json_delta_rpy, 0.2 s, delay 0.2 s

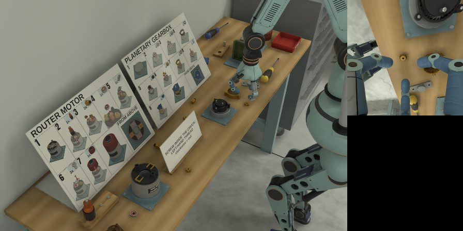R 287 131 63, 0 -1 -100, 77 -64 0, 50, tips 0 -33 134, 28 16 134, -28 17 134. Base. Camera -172 1388 1086, 40 -64 -66, -84 -54 0

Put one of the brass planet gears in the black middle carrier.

{"arm": {"position": {"x": 0.2, "y": -0.2, "z": -2.1}}}
